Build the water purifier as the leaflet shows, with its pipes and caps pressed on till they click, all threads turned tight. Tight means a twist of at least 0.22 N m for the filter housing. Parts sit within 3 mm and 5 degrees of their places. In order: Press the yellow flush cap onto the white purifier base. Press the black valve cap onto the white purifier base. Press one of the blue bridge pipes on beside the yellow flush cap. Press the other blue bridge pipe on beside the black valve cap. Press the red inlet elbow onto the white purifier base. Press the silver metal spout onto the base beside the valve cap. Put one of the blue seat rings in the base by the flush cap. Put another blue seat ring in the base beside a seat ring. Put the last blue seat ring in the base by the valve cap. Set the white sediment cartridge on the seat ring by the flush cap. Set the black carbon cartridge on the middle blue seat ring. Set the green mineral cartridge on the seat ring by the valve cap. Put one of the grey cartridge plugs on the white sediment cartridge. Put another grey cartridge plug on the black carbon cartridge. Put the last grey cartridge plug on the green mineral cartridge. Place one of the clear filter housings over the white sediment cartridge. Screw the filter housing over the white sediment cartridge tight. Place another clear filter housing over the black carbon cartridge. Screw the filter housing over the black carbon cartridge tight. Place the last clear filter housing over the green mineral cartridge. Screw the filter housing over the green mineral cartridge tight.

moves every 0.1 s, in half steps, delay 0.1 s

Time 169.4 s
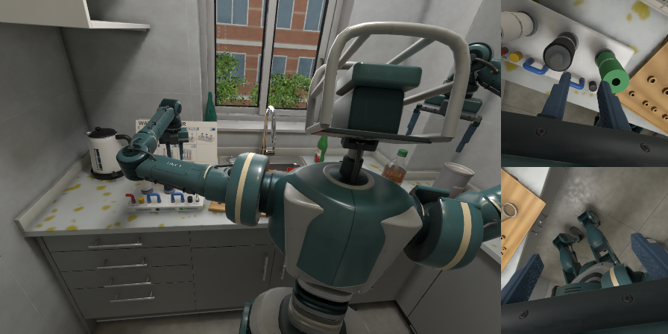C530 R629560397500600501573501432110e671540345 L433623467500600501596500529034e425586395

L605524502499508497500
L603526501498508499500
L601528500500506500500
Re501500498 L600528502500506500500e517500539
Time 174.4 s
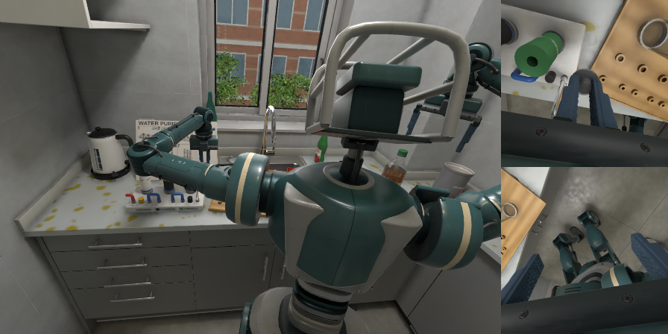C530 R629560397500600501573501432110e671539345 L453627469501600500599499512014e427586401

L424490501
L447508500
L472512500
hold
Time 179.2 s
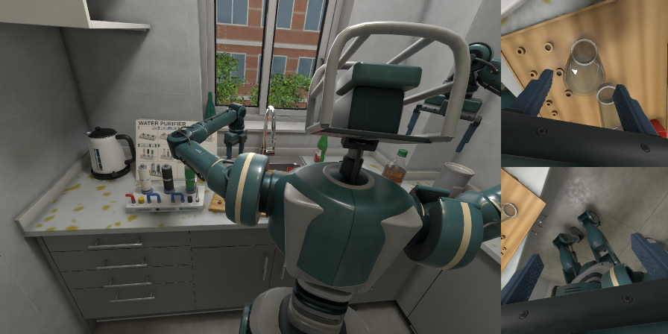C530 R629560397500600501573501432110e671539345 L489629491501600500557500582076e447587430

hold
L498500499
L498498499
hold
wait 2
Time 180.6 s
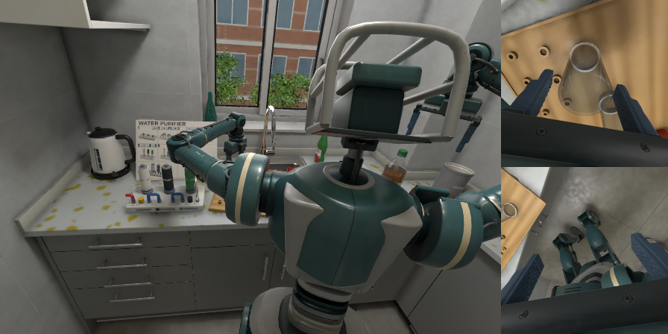C530 R629560397500600501573501432110e671539345 L489639490501600500557500582076e446591429

hold
L500500500500500500471
hold
hold
hold
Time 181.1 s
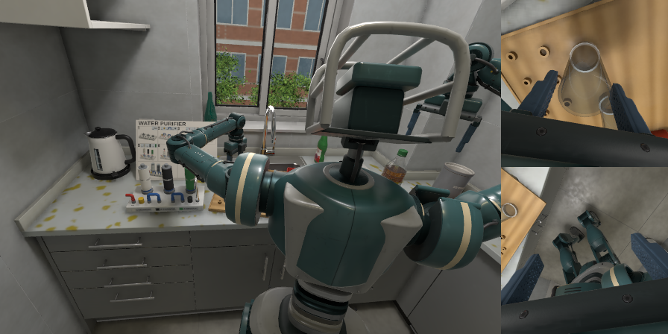C530 R629560397500600501573501432110e671539345 L489639490501600500557500582058e446591429

hold
hold
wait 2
L490478501500496500500
L475456504500490500500
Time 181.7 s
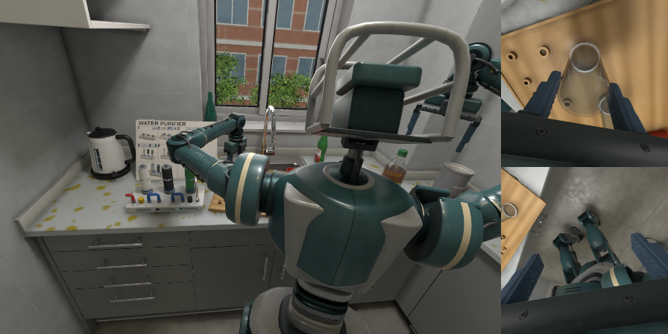C530 R629560397500600501573501432110e671539345 L488638490500600500557500582058e446590429

L448442510501480498500
L424438512500472500500
L412442510500466500500
L411450507500464500500
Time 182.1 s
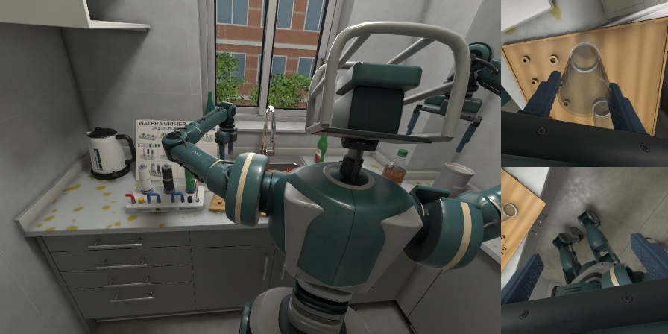C530 R629560397500600501573501432110e671539345 L474626492501600500540499592058e443587426

L408456503500462500500
L409458502500462500500
L410460497500462500500e484480479
L410460493499462502500
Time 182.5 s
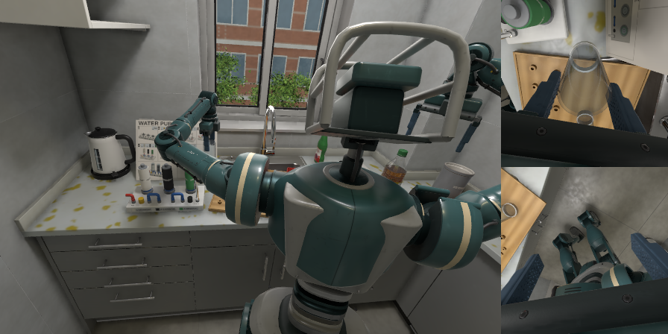C530 R629560397500600501573501432110e671539345 L455617492502600500514499599058e439584422

L411458486501462503500
L413460483502462501500
L413460478500462500500
L414460474500462500500
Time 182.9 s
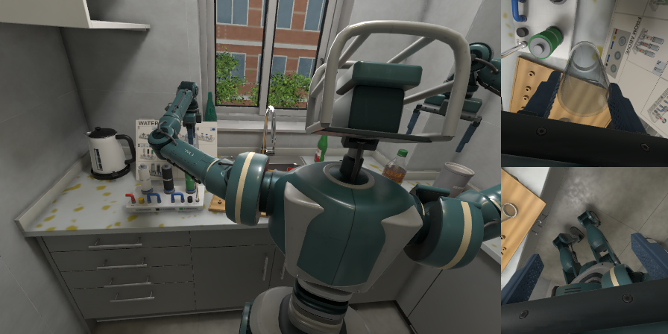C530 R629560397500600501573501432110e671539345 L434608488502600500482500598058e437581419

L417460472500462500500
L417458469500462500500e493476484
L418460463499462502500e490466476
L418460458499462502500e491462474
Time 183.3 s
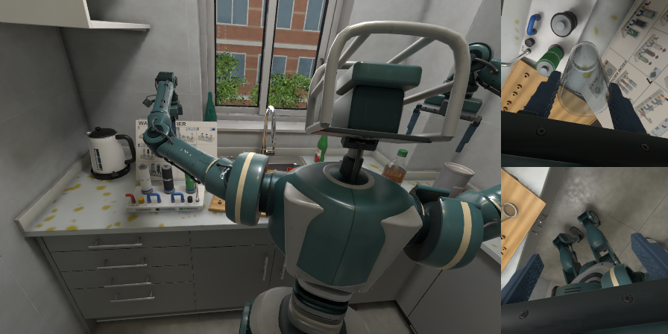C530 R629560397500600501573501432110e671539345 L416599480502600500455500590058e435576415

L420462455500462500500e493466475
L422468451500462500500e493472475
L422478447499462502500e491478472
L428492445499466502500e486488472
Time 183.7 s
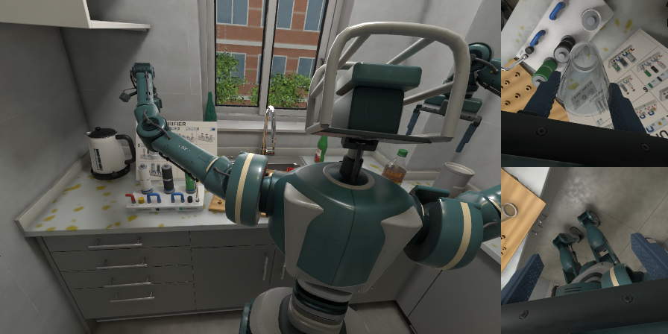C530 R629560397500600501573501432110e671539345 L400594469502600501433501574058e433570410

L446514458499474502500
L466530474500484500500
L485524489500492500500
hold
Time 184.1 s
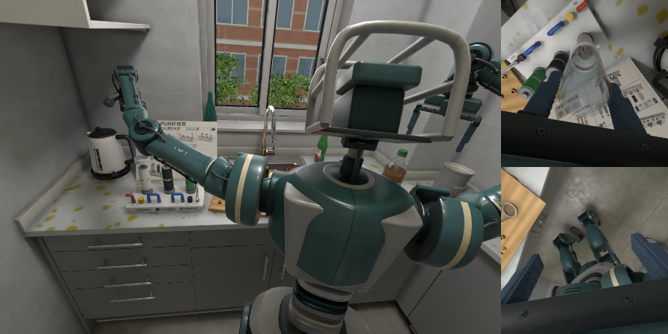C530 R629560397500600501573501432110e671539345 L394599464502600501425501566058e430572405

hold
hold
hold
hold
L500512500
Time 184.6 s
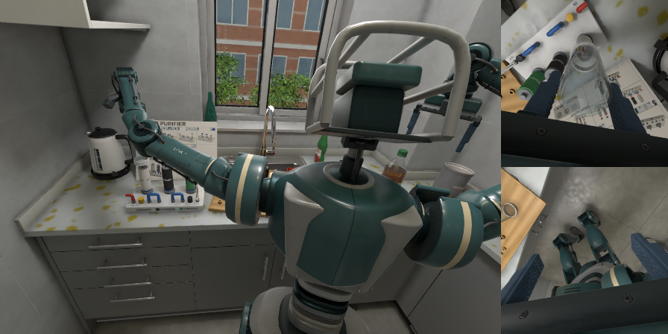C530 R629560397500600501573501432110e671539345 L394598464502600501425501566058e430572405

L500524500
L500536500
L500542500
L500560500
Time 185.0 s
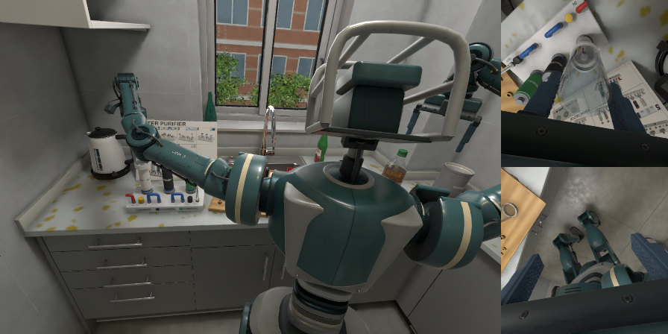C530 R629560397500600501573501432110e671539345 L394607464502600501425501566058e428576403

L500580500
L500592500500500500500
L500592500
L500576500
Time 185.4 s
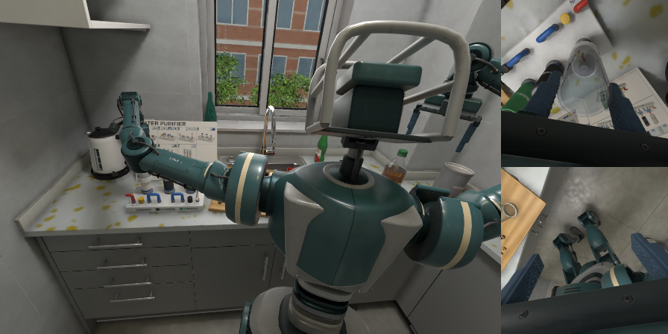C530 R629560397500600501573501432110e671539345 L394626464501600500425501566058e426583398

L500558500
L500540500
L500528500
L500512500
